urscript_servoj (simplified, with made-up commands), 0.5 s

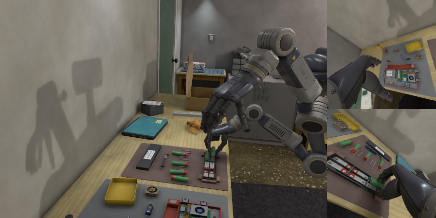R joints 87 -13 -45 129 1 -73 -14, 366 -388 45, 16 -10 -98, 83 -53 19, 14, tips 15 32 124, 24 60 126, 6 61 125, -11 43 56, -22 42 51. L joints -54 86 38 69 -60 -98 0, 569 -34 327, 0 0 -100, -100 0 0, 96, tips 15 12 123, 21 -106 124, 4 -106 125, -13 -107 122, -28 -104 102. Torso joints 586. Base. Camera 939 497 572, -33 -89 -32, -94 35 2
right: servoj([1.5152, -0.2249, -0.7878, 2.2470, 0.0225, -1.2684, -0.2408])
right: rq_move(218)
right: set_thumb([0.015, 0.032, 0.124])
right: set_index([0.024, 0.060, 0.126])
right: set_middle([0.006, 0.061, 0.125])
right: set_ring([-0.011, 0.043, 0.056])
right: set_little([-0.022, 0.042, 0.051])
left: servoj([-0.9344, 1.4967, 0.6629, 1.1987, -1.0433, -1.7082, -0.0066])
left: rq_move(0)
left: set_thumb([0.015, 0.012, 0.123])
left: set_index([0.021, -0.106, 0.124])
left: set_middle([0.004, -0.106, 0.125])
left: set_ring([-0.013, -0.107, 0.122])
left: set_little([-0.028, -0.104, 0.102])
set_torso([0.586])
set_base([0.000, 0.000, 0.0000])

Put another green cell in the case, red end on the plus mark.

right: servoj([1.5066, -0.2631, -0.7571, 2.2172, 0.0347, -1.2139, -0.2855])
right: rq_move(254)
right: set_thumb([0.016, 0.043, 0.121])
right: set_index([0.023, 0.054, 0.124])
right: set_middle([0.006, 0.056, 0.123])
set_base([0.000, 0.000, 0.0001])
